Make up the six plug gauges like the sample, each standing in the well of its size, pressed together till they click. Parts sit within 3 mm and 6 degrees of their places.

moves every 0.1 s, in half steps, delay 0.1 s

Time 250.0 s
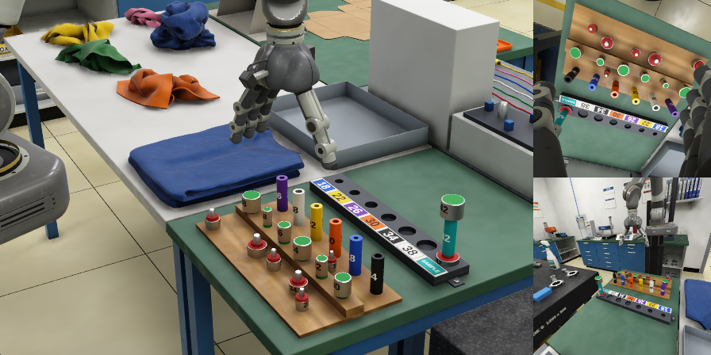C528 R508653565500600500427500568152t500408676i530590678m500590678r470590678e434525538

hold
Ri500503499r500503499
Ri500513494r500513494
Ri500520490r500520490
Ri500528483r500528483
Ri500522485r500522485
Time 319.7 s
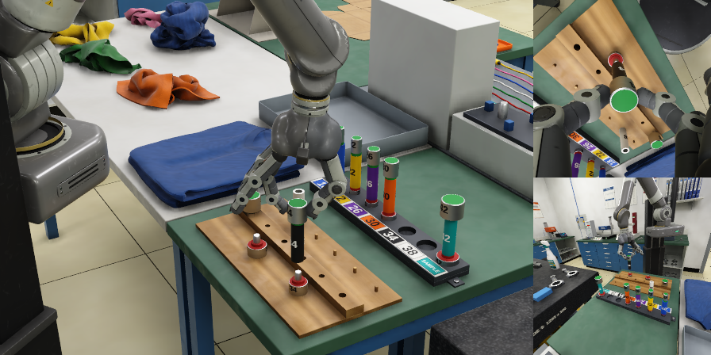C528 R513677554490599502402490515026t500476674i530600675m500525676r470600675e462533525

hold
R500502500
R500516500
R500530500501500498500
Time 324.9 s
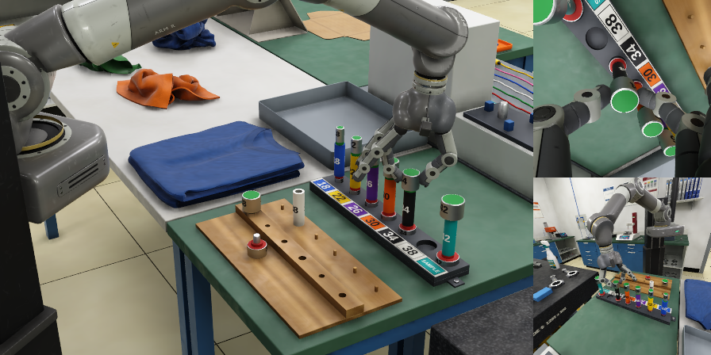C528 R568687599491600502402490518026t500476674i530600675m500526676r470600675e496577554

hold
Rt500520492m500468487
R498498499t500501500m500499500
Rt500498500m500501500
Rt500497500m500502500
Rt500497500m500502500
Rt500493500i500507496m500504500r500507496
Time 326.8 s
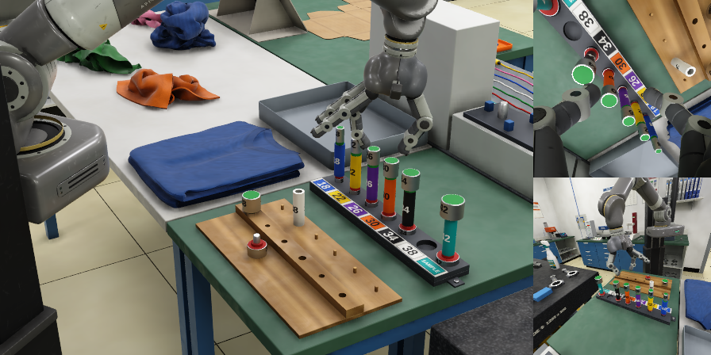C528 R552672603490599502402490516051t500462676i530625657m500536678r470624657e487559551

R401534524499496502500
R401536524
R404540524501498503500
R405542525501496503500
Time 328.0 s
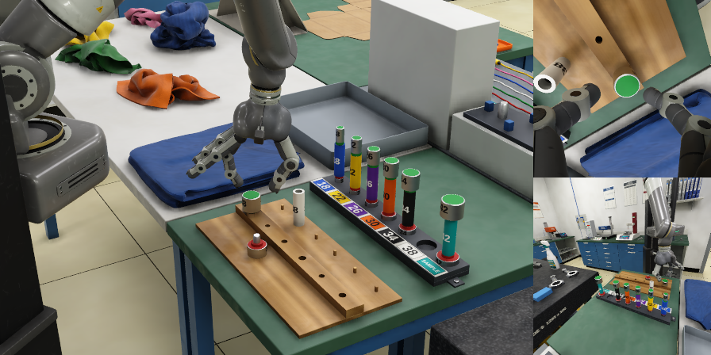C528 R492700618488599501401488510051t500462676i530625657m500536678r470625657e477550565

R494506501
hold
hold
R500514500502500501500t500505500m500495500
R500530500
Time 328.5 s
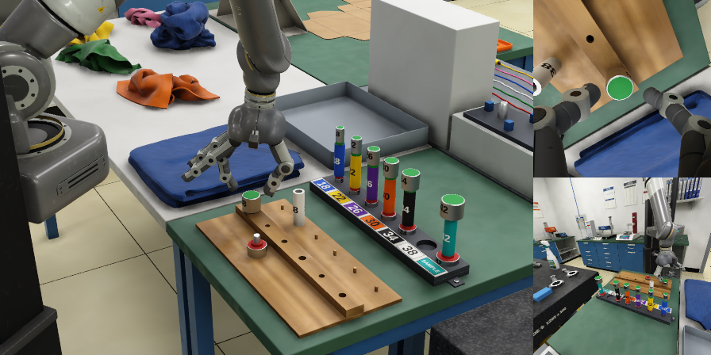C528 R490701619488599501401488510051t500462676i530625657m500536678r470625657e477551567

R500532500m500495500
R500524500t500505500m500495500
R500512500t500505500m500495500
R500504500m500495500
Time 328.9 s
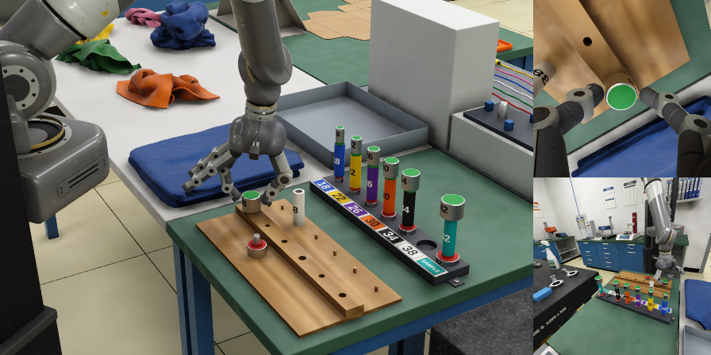C528 R490707619488599501401487510040t500467676i530625657m500530678r470625657e480555568

Rt500501500m500495500
Rt500507498i500499501m500488496r500499501
R500496500t500523492i500496503m500465485r500494505
R500478500t500537483i500493506m500448469r500493506
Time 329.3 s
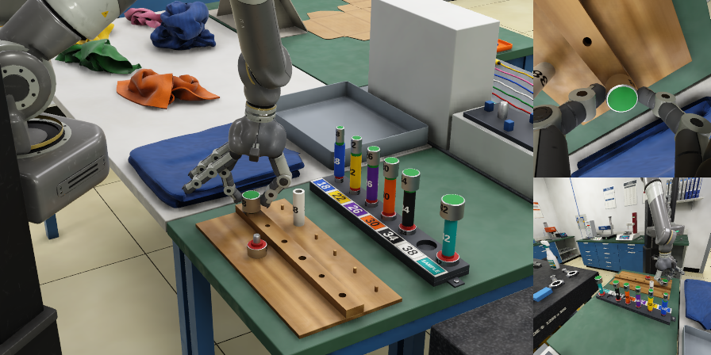C528 R490708619488599501401488510033t500470676i530624657m500526678r470624657e480556569

R502454501t500540480i500493506m500445465r500493506
R508428498t500541479i500492506m500445464r500492506
R518414495i500492506r500492506
R540418488t500540480i500492506r500492506
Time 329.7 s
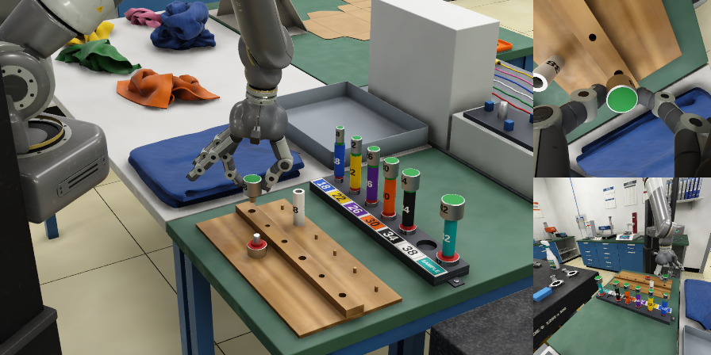C528 R492696619488599502401488510030t500472675i530615665m500525677r470615665e477550565

R562434484498500499500i500492505r500492505
R577458480i500492505r500492505
R581476481
R567490483500500500500i500494503r500494504
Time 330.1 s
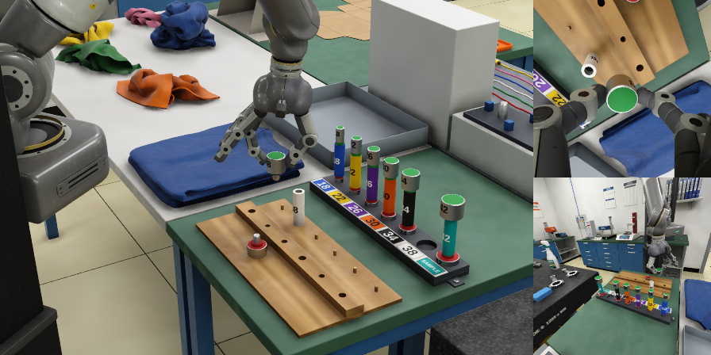C528 R505684615489599501401488510030t500472675i530606671m500525677r470606671e474545557

R548498487
R525502493i500495502
Ri500495502r500500499
Ri500495502r500502499
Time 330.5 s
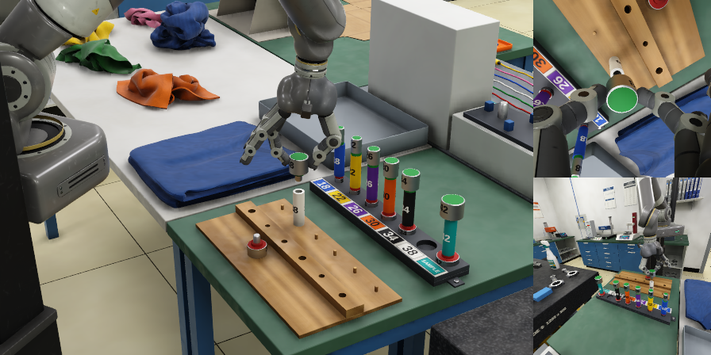C528 R515684613488599501401488510030t500472675i530600674m500525677r470601674e478548555

Ri500496502r500501499
R500500500501500498500r500498501
R500514500499500497500r500499500
R498528499499500497500m500444465r500498501
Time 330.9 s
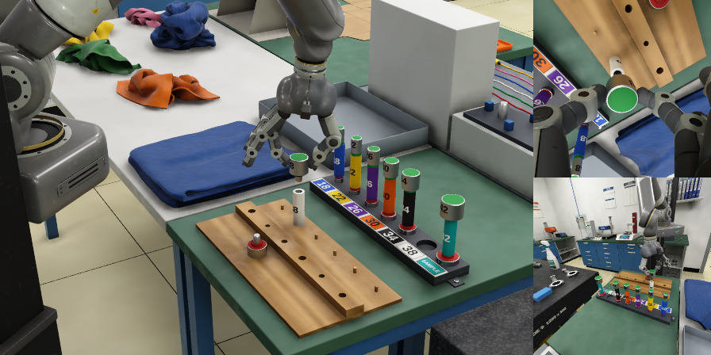C528 R515684613489599501401489510030t500472675i530595676m500525677r470600674e478548555

R497530501
R500524500r500497501
R500524500
R500530500
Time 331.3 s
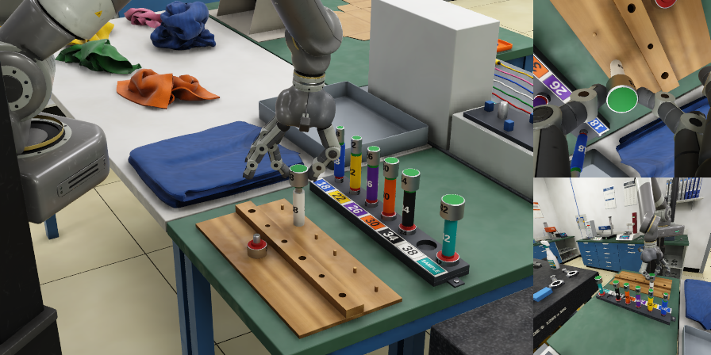C528 R514691613490600501401490510030t500472675i530595676m500525677r470598675e480551557

R500532500r500497501
R498532499
R498534499
hold
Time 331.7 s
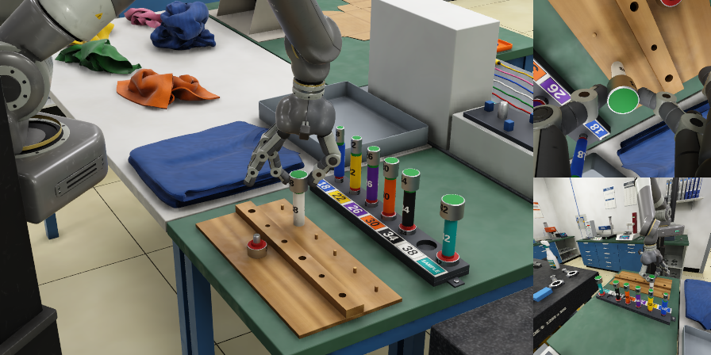C528 R515694613491600502401491510030t500473674i530595676m500526676r470595676e482553558

hold
hold
R496506499
R496480499
R497454501
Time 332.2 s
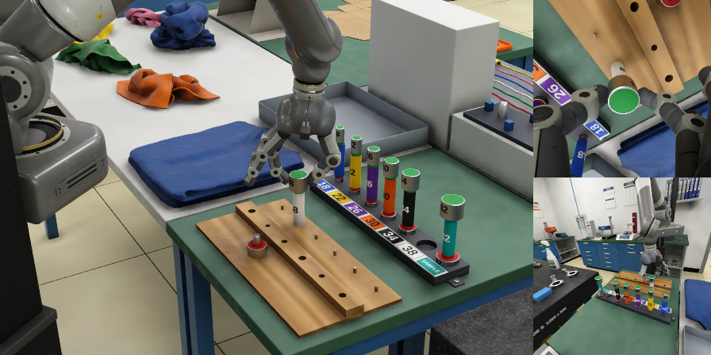C528 R515694613490600501401490510030t500473674i530595676m500526677r470595676e482553558

R495432494
R481438475
R467456456
R455470435
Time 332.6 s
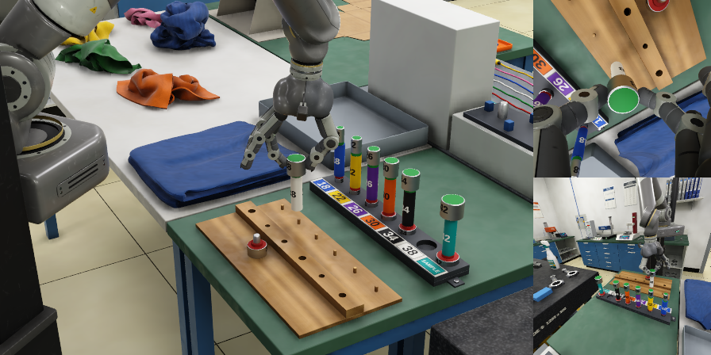C528 R512683611491600501401490510030t500473674i530595676m500526677r470595676e476545554

R444476423
R441480420
R444486426
R456492441
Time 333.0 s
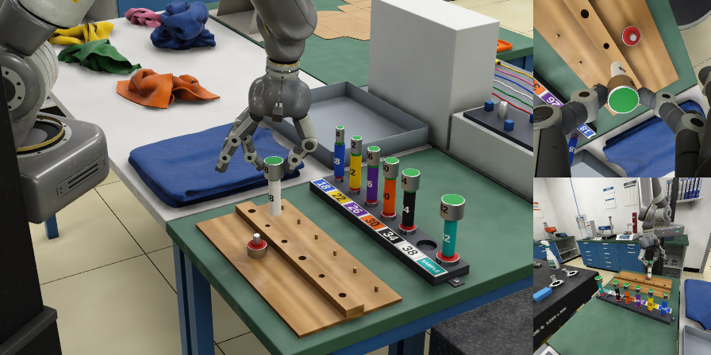C528 R501678595491600501401491510030t500473674i530595676m500526677r470595676e465534545

R469494457
R483496479
hold
hold
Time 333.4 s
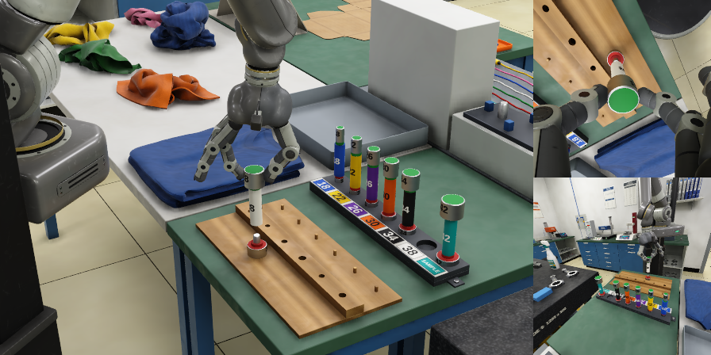C528 R494677585491600501401491510030t500473674i530595676m500526677r470595676e459530540

hold
R501498498
R501502498
R503516499502500501500
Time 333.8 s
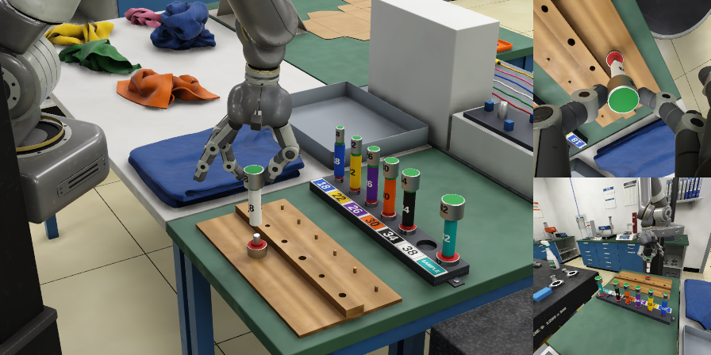C528 R494677585490600501401490510030t500473674i530595676m500526677r470595676e459530540

R503530499
R503530499
R499524502
R497524501
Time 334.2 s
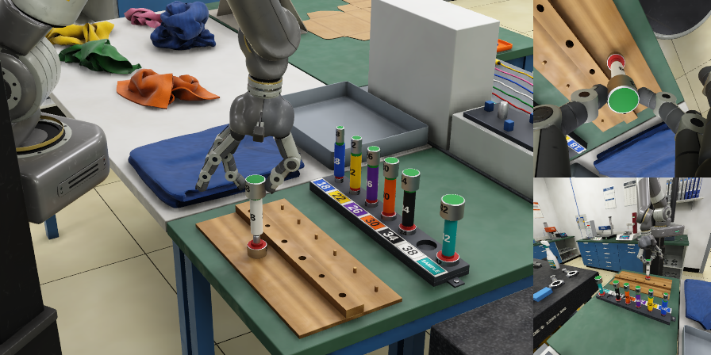C528 R494682585489599502401489510030t500473674i530595676m500526677r470595676e464533541

R498530499
R501534498
R500532500
R498532499
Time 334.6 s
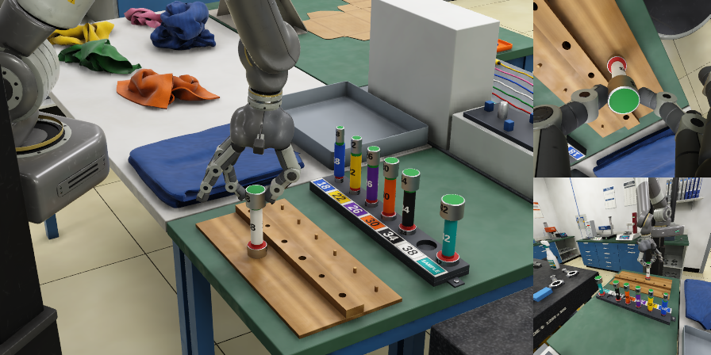C528 R494688585490599502401490510030t500474674i530595676m500527677r470595676e467536542

Rt500536483
hold
hold
R496502499
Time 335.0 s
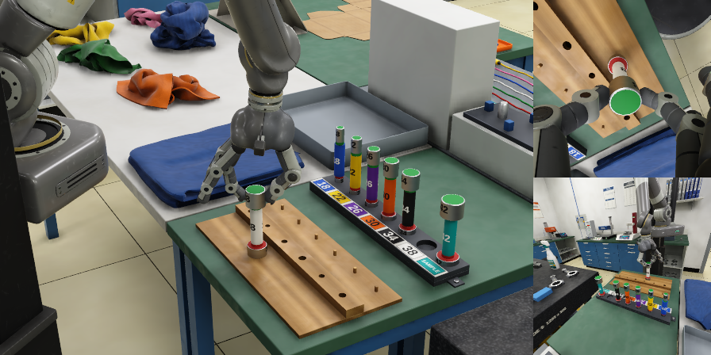C528 R495688585490599502401490510030t500475672i530595676m500528677r470595676e468536542

R496476499
R497442501
R504414501
R530422499500502500500t500538481
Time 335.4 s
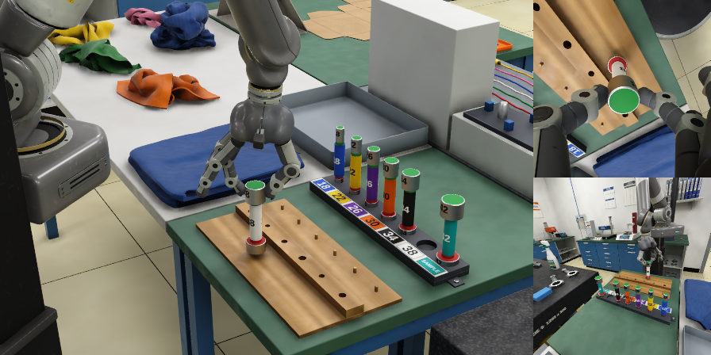C528 R494683585490599502401489510030t500473674i530595676m500527677r470595676e463533541

R559444499500504500500
R585468503502506501500
R598486502502508501500
R604496501500508500500
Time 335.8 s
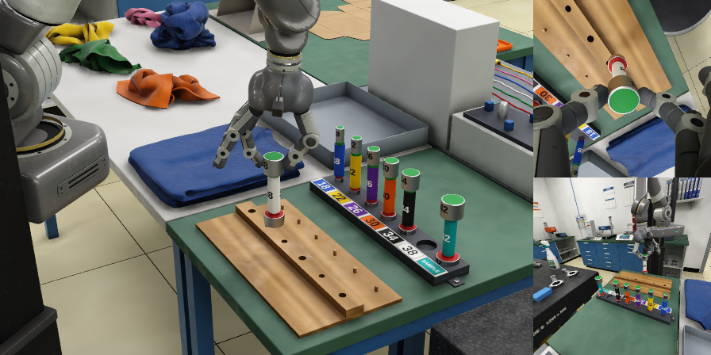C528 R506670585490599502401490512030t500473674i530595676m500527677r470595676e460531538

R604502501498506499500
R604506501498506499500
R603508502501506498500
R603510502501506498500
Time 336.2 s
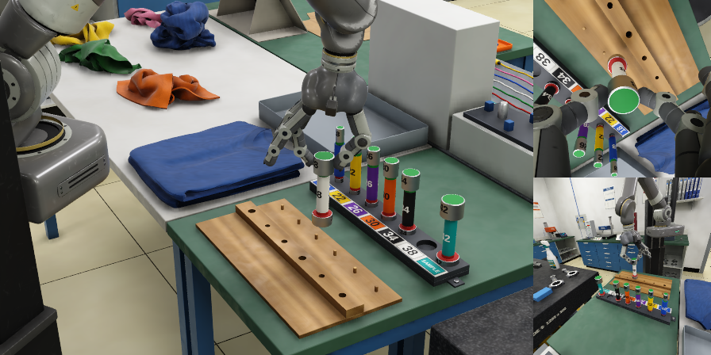C528 R529671585489599502402489518030t500473674i530595676m500527677r470595676e473541538

R602512500499508497500
R601512501499508497500
R601512501501506498500
R600514503501506498500
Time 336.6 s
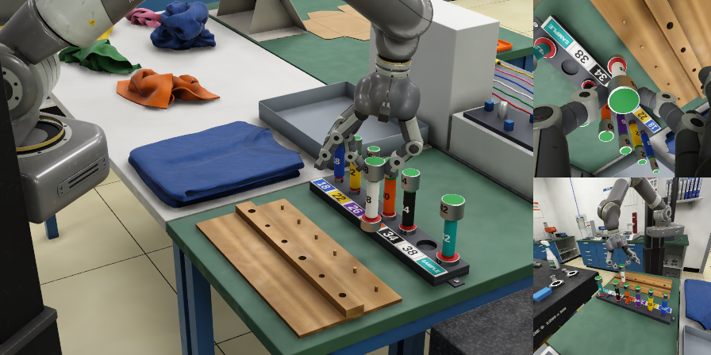C528 R551674585489599503403489523030t500473674i530595676m500527677r470595676e485555541

R597514501499506497500
R577510502499506497500
R553506500
R526500501
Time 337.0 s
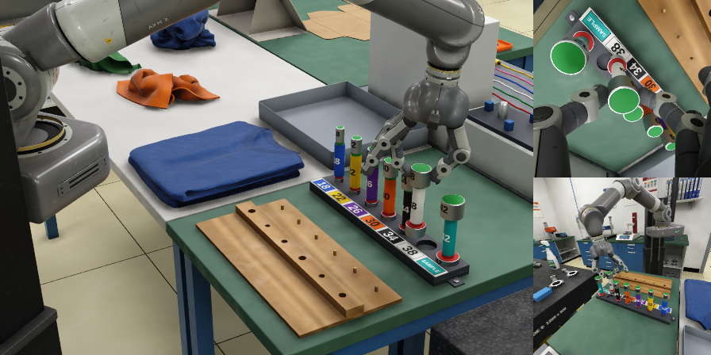C528 R571678586489599503404488527030t500473674i530595676m500527677r470595676e495572547

R509496501
hold
hold
hold
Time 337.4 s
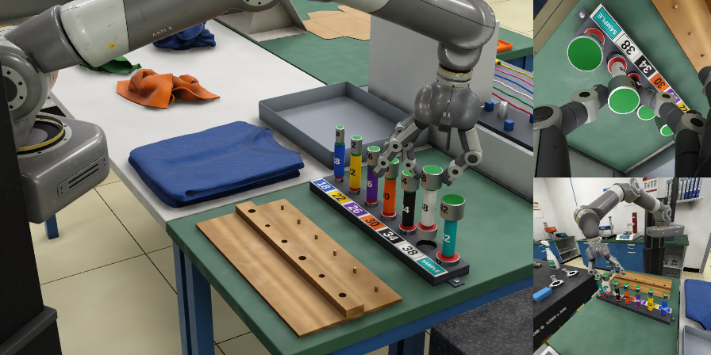C528 R575679586490599504404489527030t500473674i530595676m500527677r470595676e496576548

hold
hold
R500510500501500498500
R500524500499500497500
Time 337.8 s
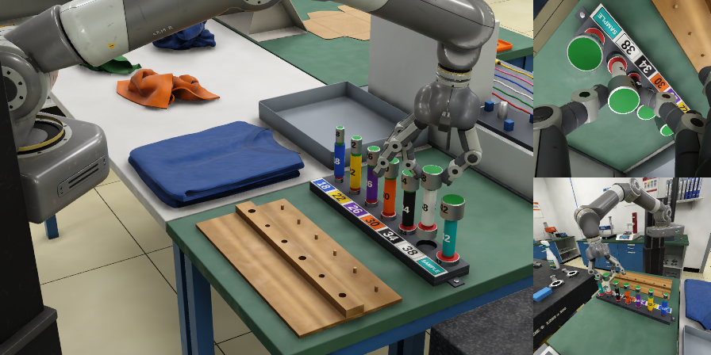C528 R575679586490599504404489527030t500473674i530595676m500527677r470595676e496576548

R498526499
R500520500
R498518499
R498518499
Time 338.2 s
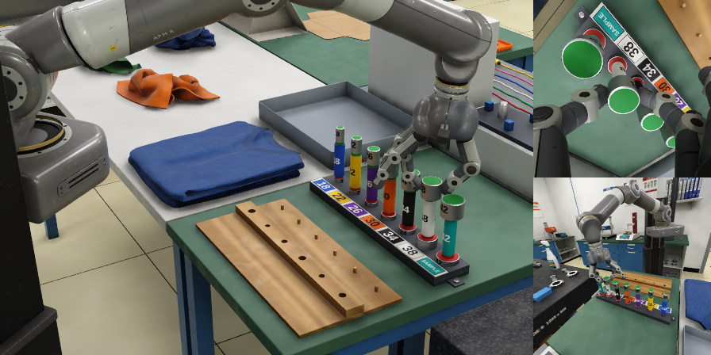C528 R575685586491600503404490528030t500473674i530595676m500527677r470595676e497578548

R500510500
hold
hold
Rt500520493m500467487
R500498500t500499500m500499500
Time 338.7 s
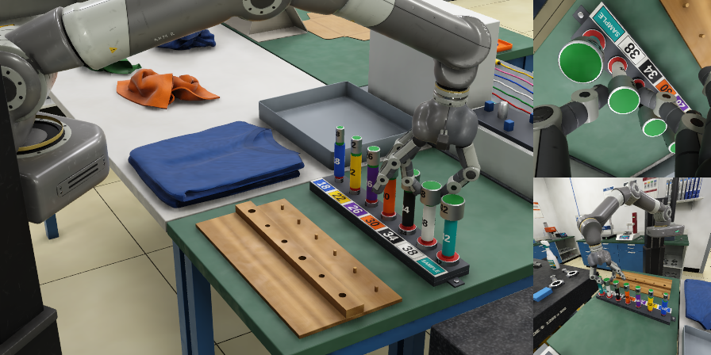C528 R575687586491600503404490528030t500474674i530595676m500527677r470595676e498579548

Rt500499500m500501500
Rt500498500m500502500
Rt500497500m500502500
Rt500493501i500508496m500506500r500508496
Rt500490501i500517491m500507500r500519490
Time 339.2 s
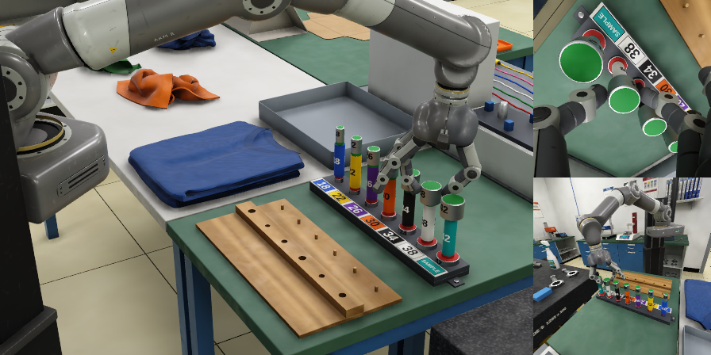C528 R575687586491600503404490528037t500470674i530595676m500531678r470595676e498579548

Rt500493501i500523486m500505500r500520488
Rt500496501m500502500r500517489
R497496501t500495501i500513490m500503500r500512491
R497480501t500487501i500508493m500512500r500509493
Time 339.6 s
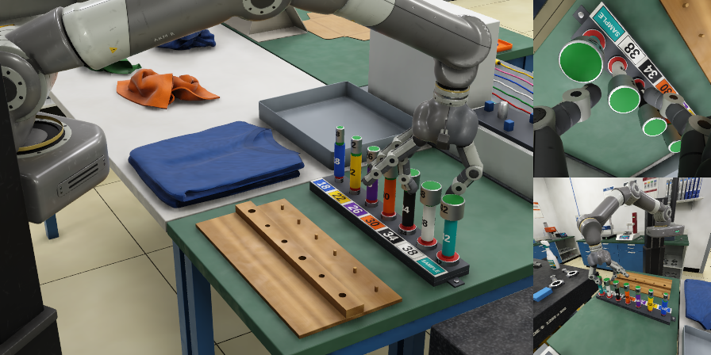C528 R575687586491600503404490528050t500463675i530617663m500536678r470617663e498579548

R500460500t500485500m500514500r500505495
R500438500t500488500i500503497
R497422498r500502498
R488416492r500503497
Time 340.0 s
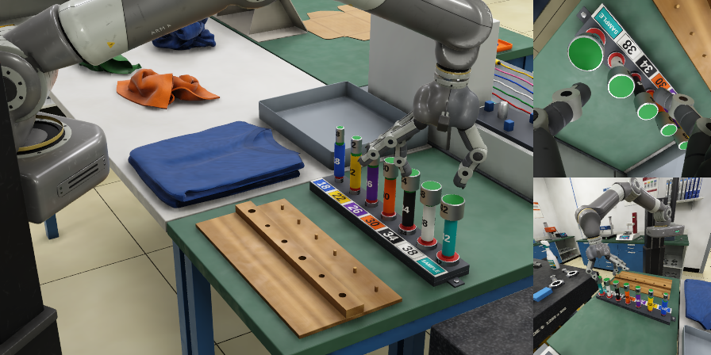C528 R575676586491600503404491528077t500449676i530624658m500549678r470620661e496575548

R477420487r500503497e474446477
R461436478r500505496e467438467
R450456471
R450478473r500505496
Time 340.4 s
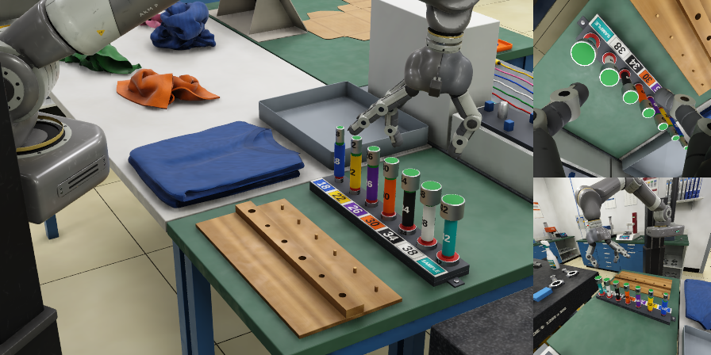C528 R569661582492600503404491528079t500448676i530624657m500550678r470621661e490562543

R463494480r500504496
R481502489r500502498
hold
hold
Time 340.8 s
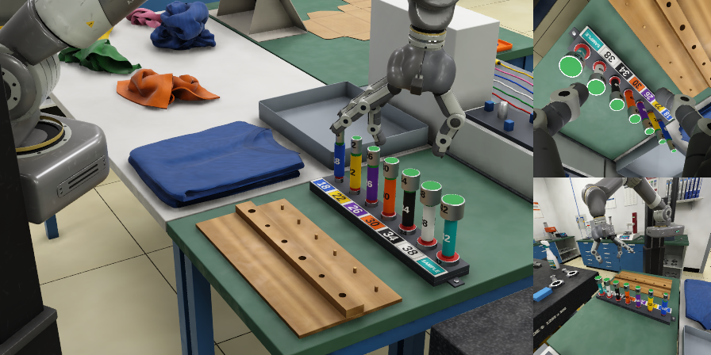C528 R562659578491600503404491528079t500448676i530624657m500550678r470625657e484553539

hold
hold
hold
hold
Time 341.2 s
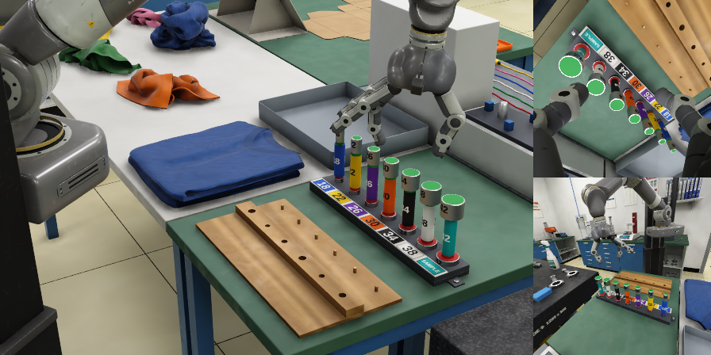C528 R562659578491600503404491528079t500448676i530624657m500550678r470625657e484554539

hold
hold
hold
hold
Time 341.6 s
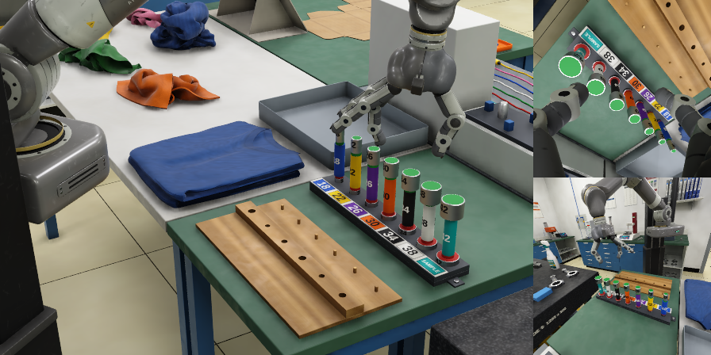C528 R562659578491600503404490527079t500448676i530624657m500550678r470625657e484554539

hold
hold
hold
hold
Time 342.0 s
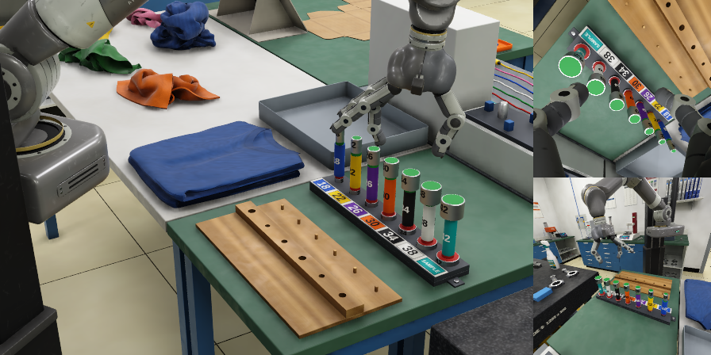C528 R562659578491600503404490527079t500448676i530624657m500550678r470625657e484554539

done
